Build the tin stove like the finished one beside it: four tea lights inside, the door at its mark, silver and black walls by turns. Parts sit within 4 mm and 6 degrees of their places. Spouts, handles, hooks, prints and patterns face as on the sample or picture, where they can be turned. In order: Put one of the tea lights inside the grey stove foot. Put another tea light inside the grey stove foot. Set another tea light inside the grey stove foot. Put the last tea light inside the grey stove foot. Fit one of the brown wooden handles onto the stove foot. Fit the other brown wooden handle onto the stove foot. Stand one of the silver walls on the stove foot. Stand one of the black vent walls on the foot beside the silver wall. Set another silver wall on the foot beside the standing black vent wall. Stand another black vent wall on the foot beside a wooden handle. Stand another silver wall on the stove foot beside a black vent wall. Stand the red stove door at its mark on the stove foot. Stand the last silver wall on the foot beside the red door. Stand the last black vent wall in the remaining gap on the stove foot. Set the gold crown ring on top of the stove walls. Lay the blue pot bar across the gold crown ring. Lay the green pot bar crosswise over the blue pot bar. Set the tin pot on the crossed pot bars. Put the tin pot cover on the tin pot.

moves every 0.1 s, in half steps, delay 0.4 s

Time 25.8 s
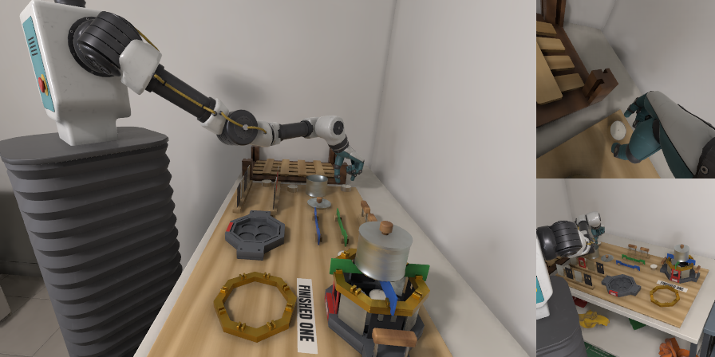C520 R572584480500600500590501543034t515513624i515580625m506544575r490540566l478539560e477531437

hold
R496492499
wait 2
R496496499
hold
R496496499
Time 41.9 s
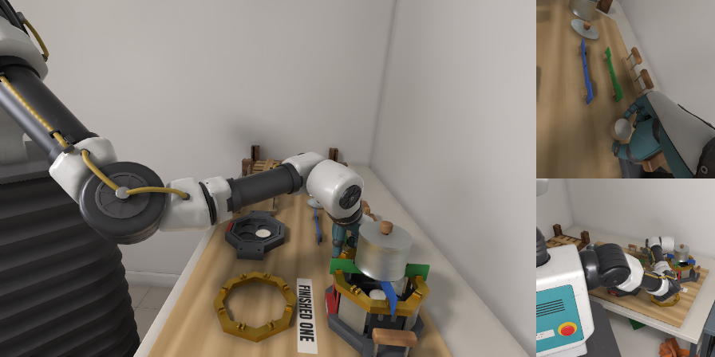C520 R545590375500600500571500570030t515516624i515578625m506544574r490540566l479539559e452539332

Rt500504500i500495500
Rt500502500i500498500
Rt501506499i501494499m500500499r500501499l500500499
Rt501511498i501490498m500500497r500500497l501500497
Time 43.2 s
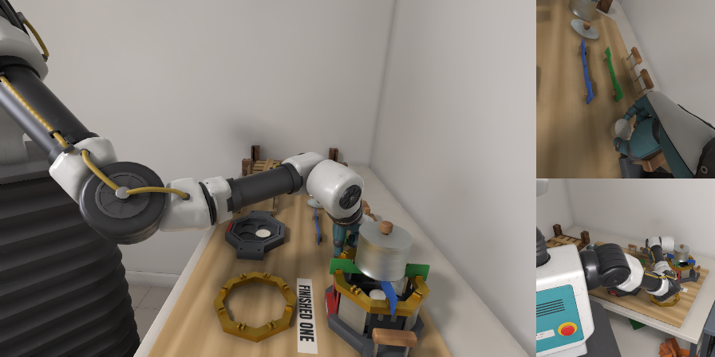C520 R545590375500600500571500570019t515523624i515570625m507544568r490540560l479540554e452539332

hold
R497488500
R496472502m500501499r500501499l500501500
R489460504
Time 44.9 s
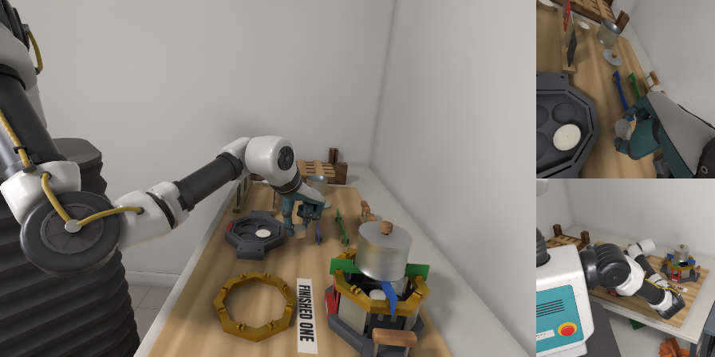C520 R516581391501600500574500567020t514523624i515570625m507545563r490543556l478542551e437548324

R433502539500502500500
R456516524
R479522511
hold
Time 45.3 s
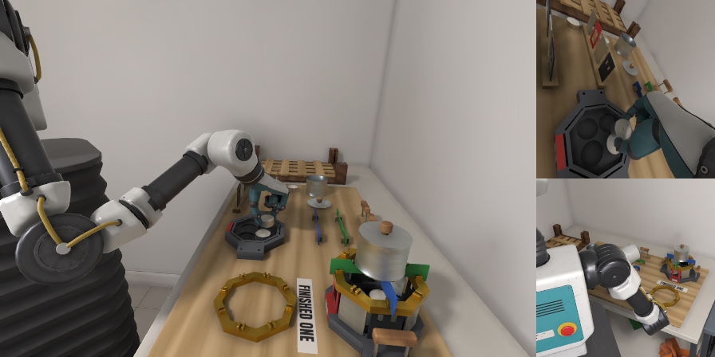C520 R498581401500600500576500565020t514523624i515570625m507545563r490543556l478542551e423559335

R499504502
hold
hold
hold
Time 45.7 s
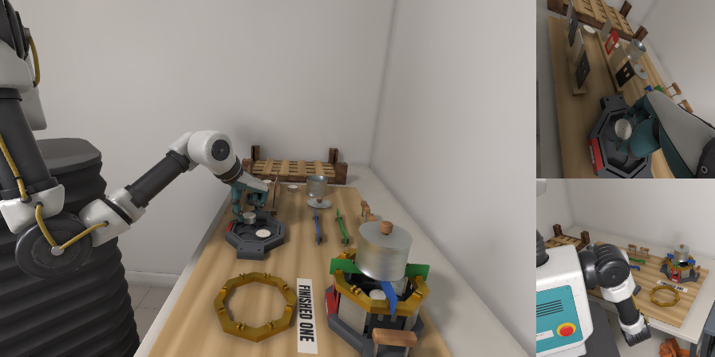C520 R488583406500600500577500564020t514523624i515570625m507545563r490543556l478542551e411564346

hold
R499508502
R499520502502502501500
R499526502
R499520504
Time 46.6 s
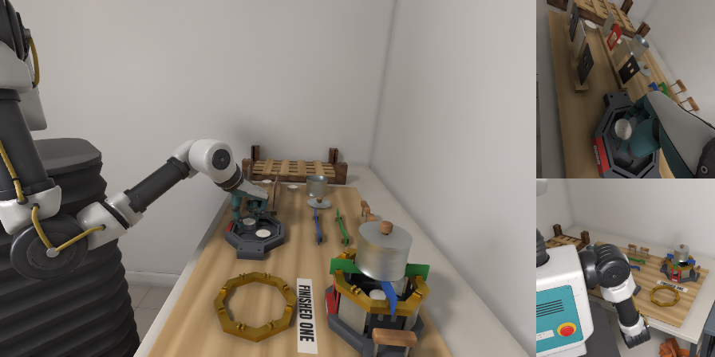C520 R488588407499600501577500564020t514523624i515570625m507545563r490543556l478542551e410564345

hold
hold
R500500503
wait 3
Rt501506499i501494499
Rt500499500i500499500
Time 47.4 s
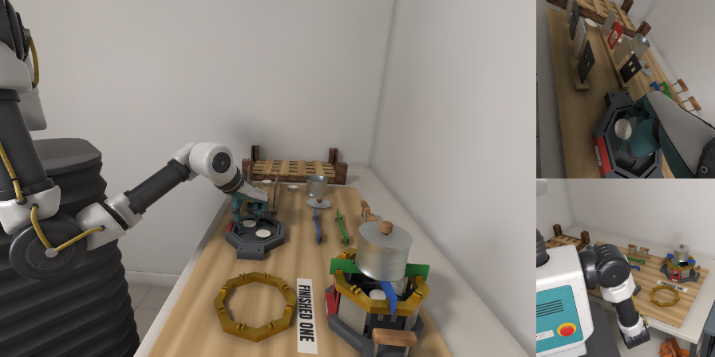C520 R488589407500600501577500564020t514522624i515570625m507545563r490543556l478542551e409565345

Rt500498500i500502500
Rt500496500i500504500
Rt500496500i500505500
hold
Rt500497500i500503500
hold
Rt500498500i500502500
hold
Ri500502500
hold
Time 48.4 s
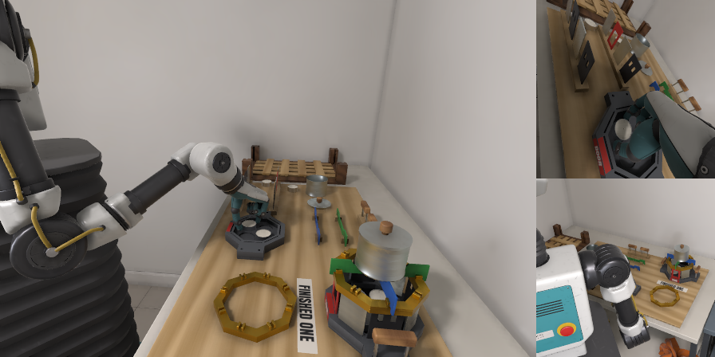C520 R488589407500600501577500564028t514517624i515575625m507545563r490543556l478542551e410565346

R499490502
R499472502
R499452502m500499502r500499502l500500501
R499438502t501501500i500499500m500499506r500498504l501498503
R499428502m500498507r501496505l501498505
R499416502m500499507r500499506l500499503
R499420502m500500505r500500504l500500502
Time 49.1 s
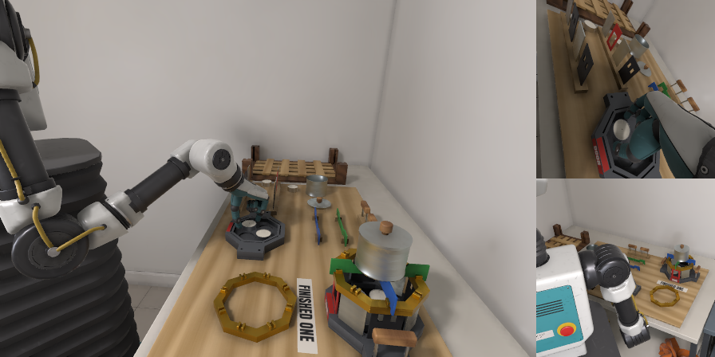C520 R488586407500600501577500564030t514516624i515577625m507545563r490543556l478542551e410564346

R499434502r500501503l500500502
R498458503m500501502r500500502
R498478503r500500502
Rl501500502
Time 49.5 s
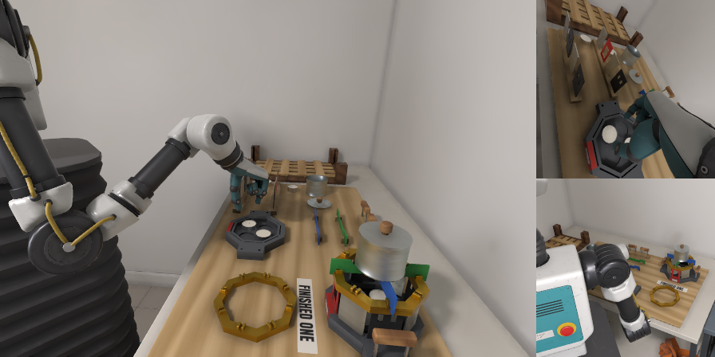C520 R488572407500600501577500564028t515517624i515576625m507543571r490540562l478540556e416563347

Rr500500501
hold
Rl500499501
B507499504
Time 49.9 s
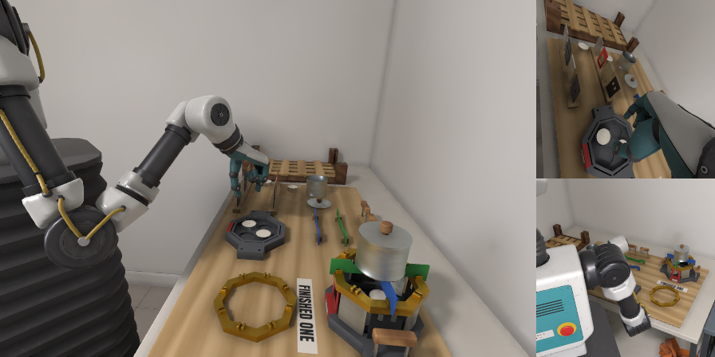C520 R488565407500600501577500564028t515517624i515576625m507544574r490541565l478540557e421562349

B518499510
B529498517
B536498520
B538498521
B534498519
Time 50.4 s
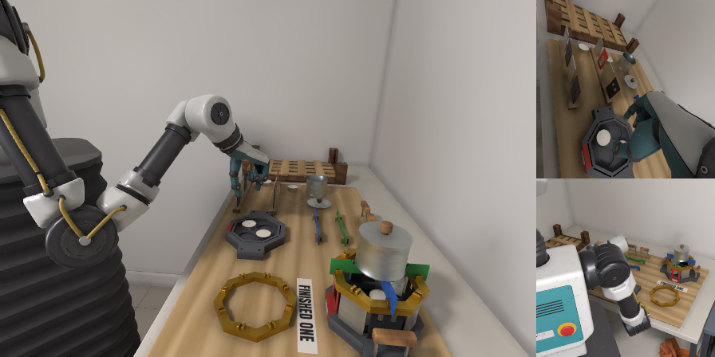C520 R489564408500600501577499564028t515517624i515576625m507544574r490541566l478539560e422562349

B524499514
B511500506
hold
hold
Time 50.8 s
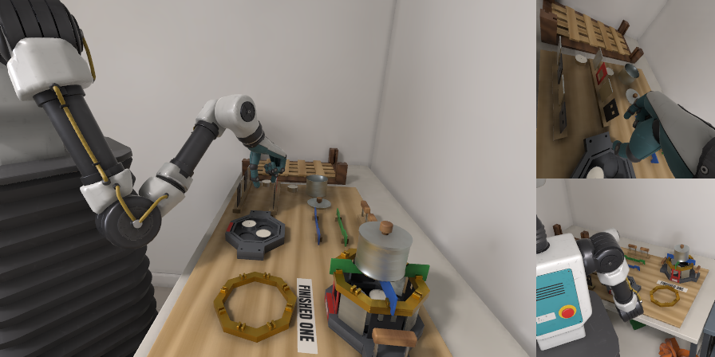C520 R500566426499600501573500569028t515517624i515576625m507544574r490541566l478539560e434562362

hold
hold
hold
hold
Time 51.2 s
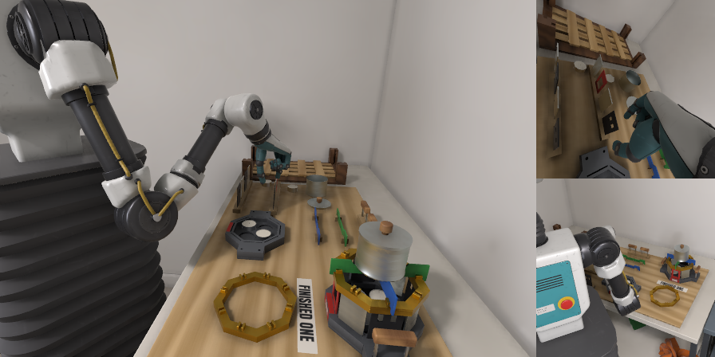C520 R502565431500600501572500570028t515517624i515576625m507544574r490541566l478539560e439562367

hold
hold
hold
R496498512500492500500t500496500i500504500
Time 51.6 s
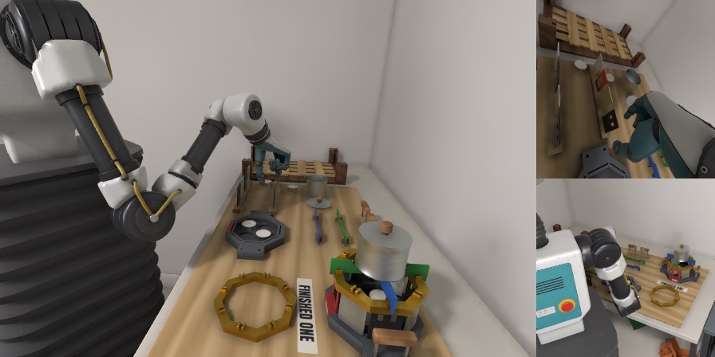C520 R502565430499600501572500570028t515517624i515576625m507544574r490541566l478539560e439562367

R498502526500484500500
R497504543500472500500
R496506552500464500500
R494504561500460500500
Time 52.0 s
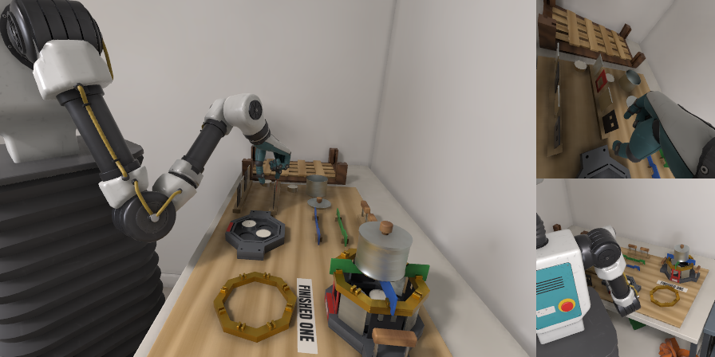C520 R502565431499600501571500570028t515517624i515576625m507544574r490541566l478539560e440562367

R494506561500460500500
R494506561501458498500
R494506561501458498500
R494506561501458498500
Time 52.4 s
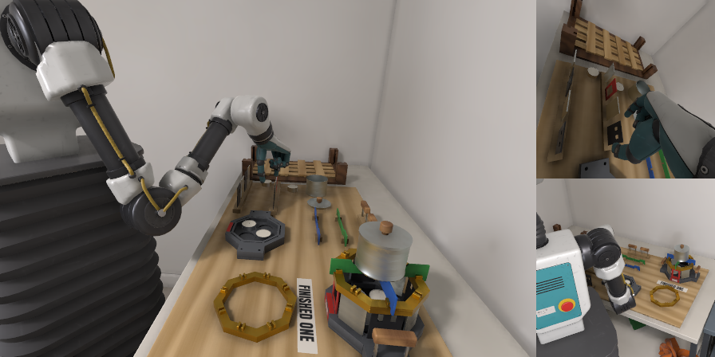C520 R502566439499600500557500583033t514513624i515580625m507544574r490541566l478539560e441562373

R494506561500460500500
R495506559500460500500
R494506561500458500500
R494506561501458498500
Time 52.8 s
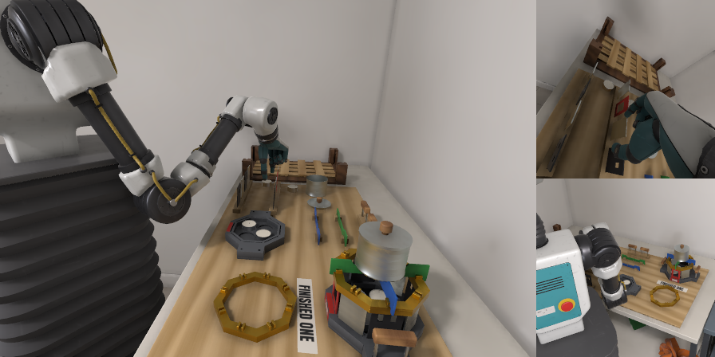C520 R501568450500600501531500595034t515513624i515580625m507544574r490541566l478539560e443560383

R494504558501458498500
R494504558500458500500
R494504558500458500500
R494506561500460500500
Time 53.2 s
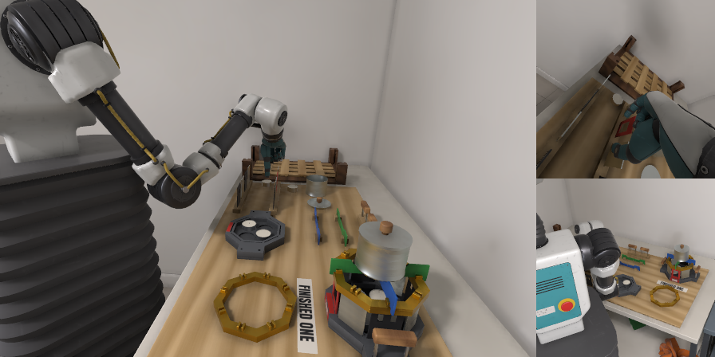C520 R501570462499600500504500600034t515513624i515580625m507544574r490541566l478539560e446557394

R494506558501460498500
R494504551501460498500
R494506541501460498500
R495506534500466500500
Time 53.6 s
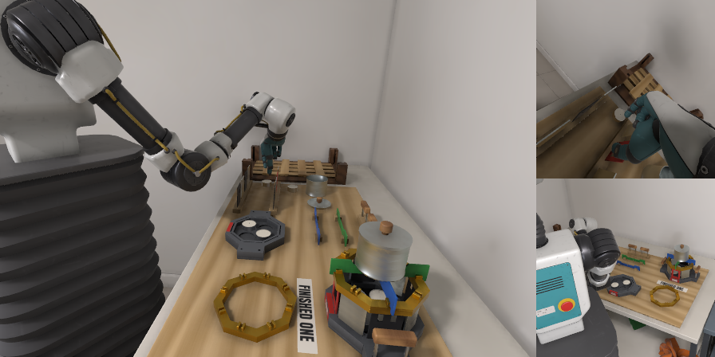C520 R500572474499600500475500597034t515513624i515580625m507544574r490541566l478539560e450551405

R495512526500474500500
R496524525501484498500
R496538525501494498500
R497546518
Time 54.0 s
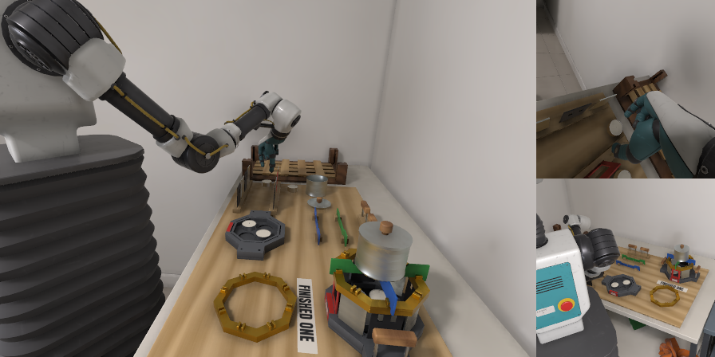C520 R499574483500600500450500587034t515513624i515580625m507544574r490541566l478539560e454543415

R496542509
R496528502
hold
hold
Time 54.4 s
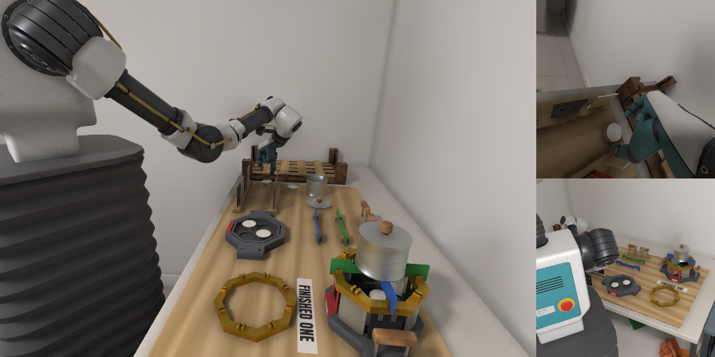C520 R499580488500600500442500582034t515513624i515580625m507544574r490541566l478539560e456537420

hold
hold
hold
hold
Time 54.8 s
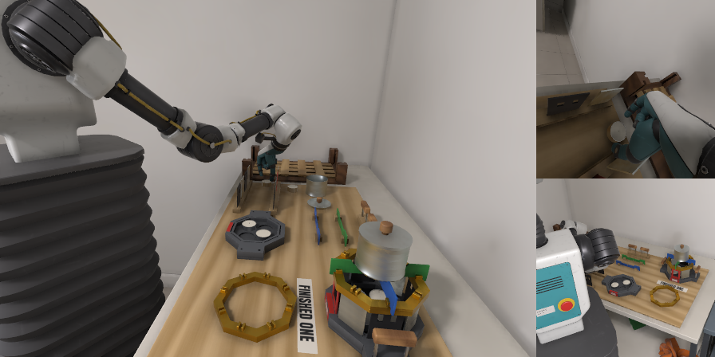C520 R499585489500600500443500582034t515513624i515580625m507544574r490541566l478539560e455537420

R496494499
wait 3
R500508500
R502518501
R502524501
R499520502
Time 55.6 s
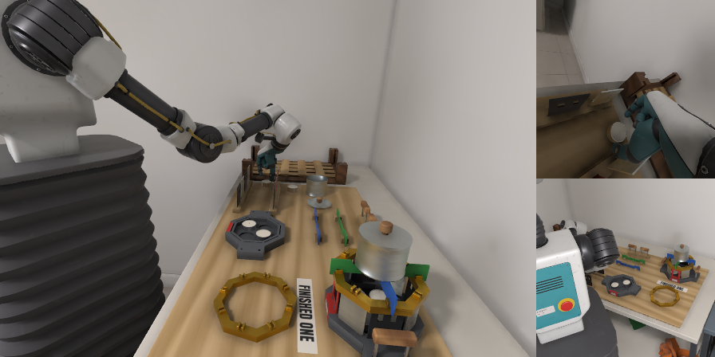C520 R499584489500600500443500582034t515513624i515580625m507544574r490541566l478539560e455537420

R497512500
hold
hold
hold
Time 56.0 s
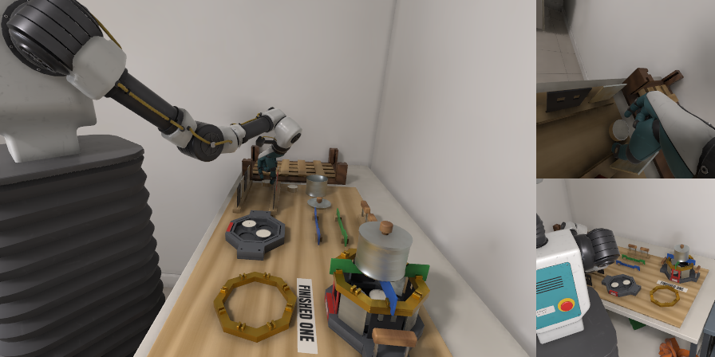C520 R499588489500600500443500582034t515513624i515580625m507544574r490541566l478539560e456537420

hold
hold
hold
hold
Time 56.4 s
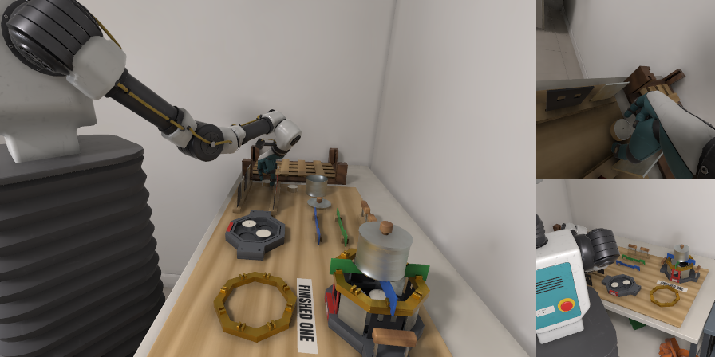C520 R499589489500600500443500582033t515513624i515580625m507544574r490541566l478539560e456537420

Rt500506500i500495500
hold
R497498500i500495500
Rt500504500i500496500
Rt500503500i500496500
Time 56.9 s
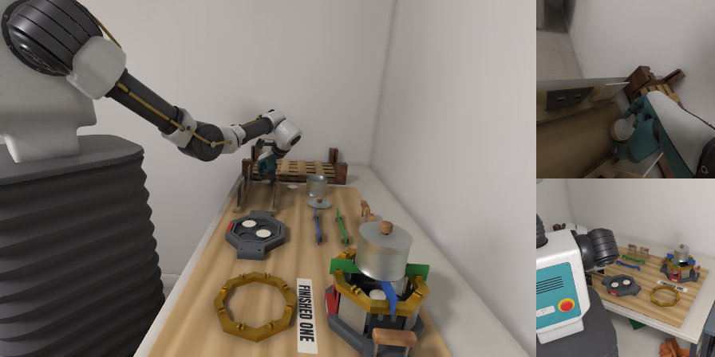C520 R499589489500600500443500582033t515514624i515580625m507544574r490541566l478539560e456537420

Rt500503500i500496500
Rt500504500i500496500
Ri500496500
Ri501497500
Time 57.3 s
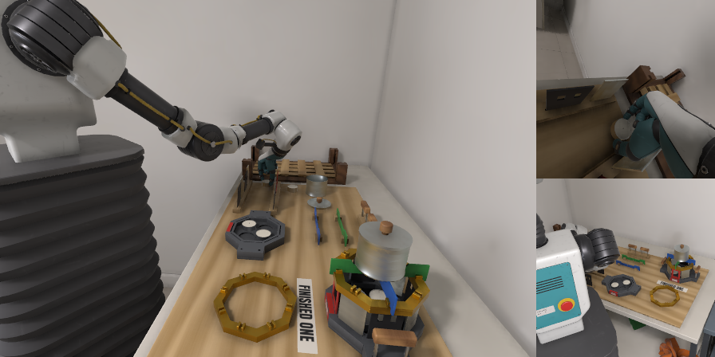C520 R500590489500600500443500582024t515520624i515573625m507544574r490541566l478539560e456536421

Rt500507499i501493499m500500498r500500498l501501498
Rt501511498i502489498m500500497r500500497
Rt501510498m500500497l501501497
Rt501512497i501488497m500500497r500500497
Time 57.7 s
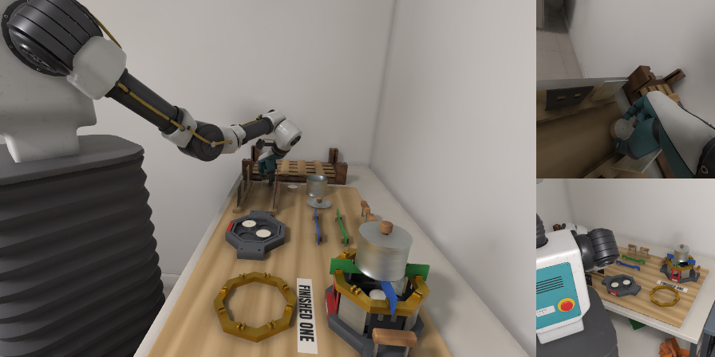C520 R499590489500600500443500582021t515522624i515571625m507544574r490541566l478539560e456536421

Rm500500497r500500497l500500498
Rt501512498m500500497l500500498
Rm500500497r500500497l500500498
hold
Rm500500497r500501497l500501498
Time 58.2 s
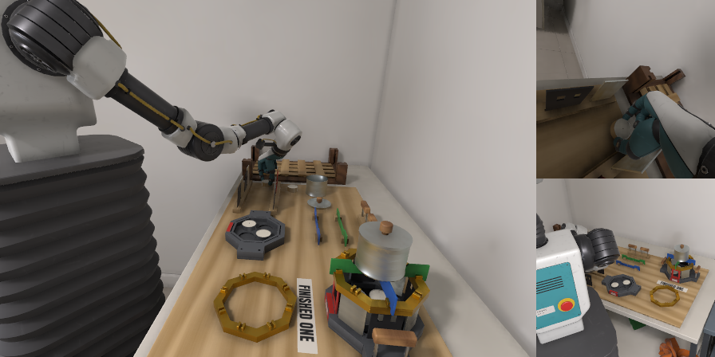C520 R499590489500600500443500582019t515523624i516570625m507544570r490541562l479540556e456536421

hold
hold
Rm500501498r500501498l500501498
hold
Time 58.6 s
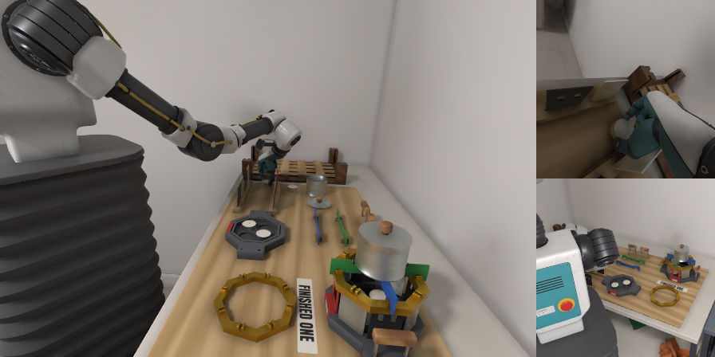C520 R499590489500600500443500582019t515523624i515570625m507544566r490541559l479540554e456536421

R498484499
R498464499
R494438491
R489416479
R478416453
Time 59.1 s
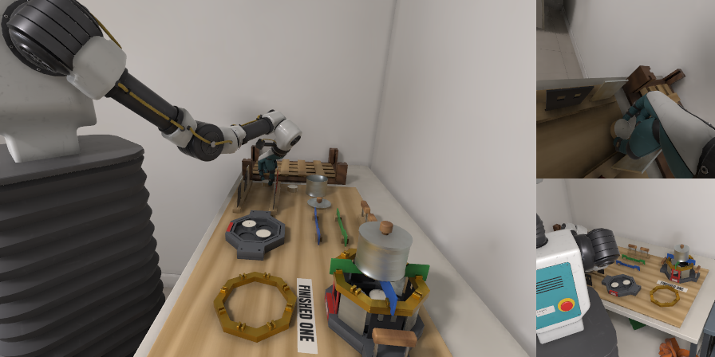C520 R499590489500600500443500582020t515523624i515570625m507545563r490542556l478542551e456536421

R470438424500498500500
R462468401499496502500
R459486389499496502500
R462496388499496502500
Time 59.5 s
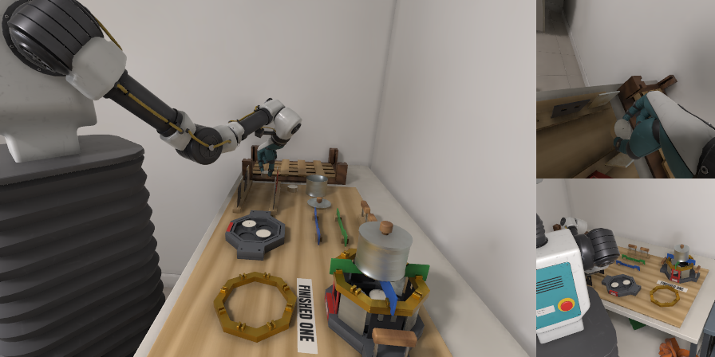C520 R499577487501600501443500582020t515523624i515570625m507545563r490542556l478542551e455538419

R467500385497496500500
R478500383499496502500
R488500380499496502500
R500498382499496502500
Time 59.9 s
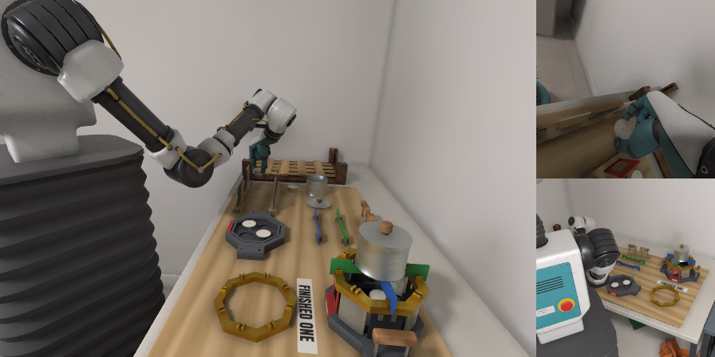C520 R491572465501600501441500581020t515523624i515570625m507545563r490542556l478542551e450552402

R510498382499496502500
R520498385499496502500
R529498386499496502500
R534496390500496500500
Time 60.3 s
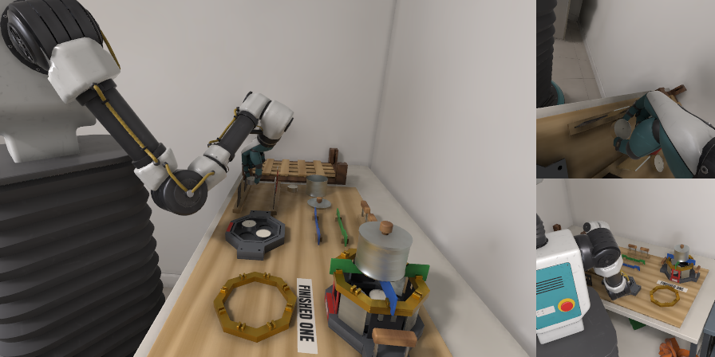C520 R488572445501600501439500579020t515523624i515570625m507545563r490542556l478542551e452556383

R537496392500496500500
R532508409
R522536434
R513556462
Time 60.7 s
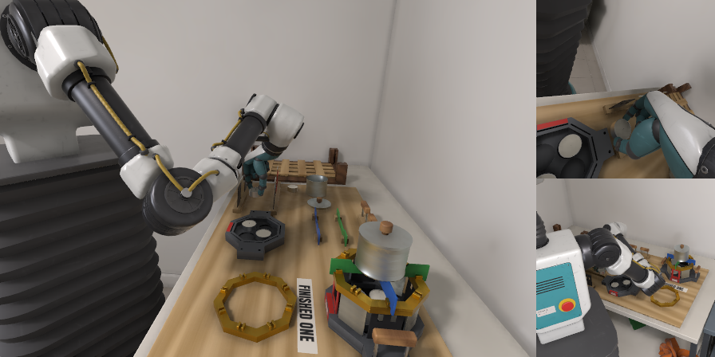C520 R493572423500600500437500578020t515523624i515570625m507545563r490542556l478542551e463547350

R505556486
R501540498
R499520502
hold
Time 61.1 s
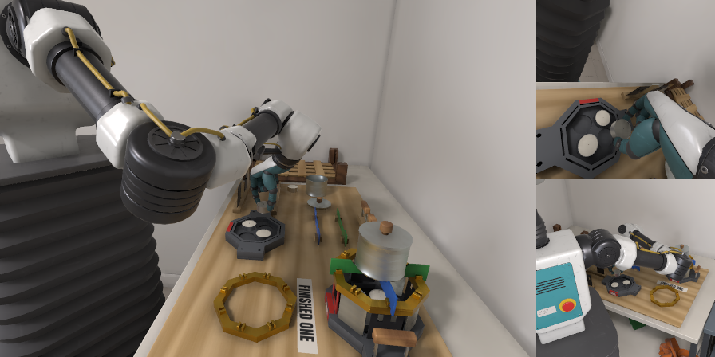C520 R498576406500600500436500577020t515523624i515570625m507545563r490542556l478542551e470525327

hold
hold
hold
hold
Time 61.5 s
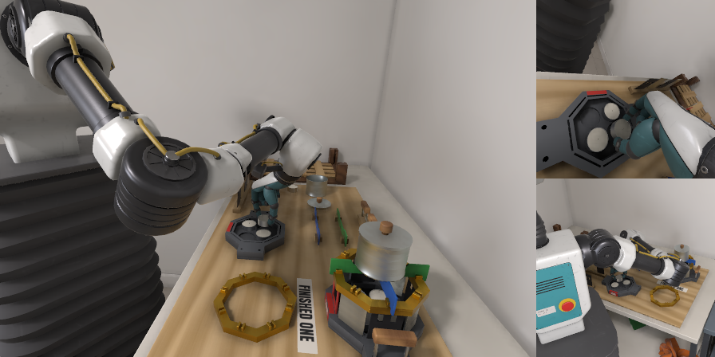C520 R499584405500600500436500577020t515523624i515570625m507545563r490542556l478542551e466531328

R500498503
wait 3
R498508503500498500500
R498520503
R498524503
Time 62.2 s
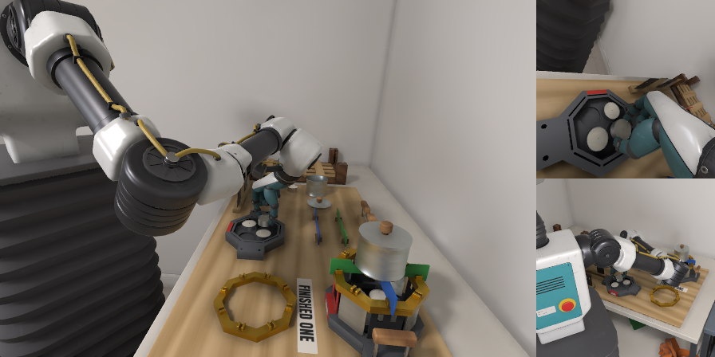C520 R499584405500600500436500577020t515523624i515570625m507545563r490542556l478542551e466531328

R499520502499500502500
R499512502
hold
hold
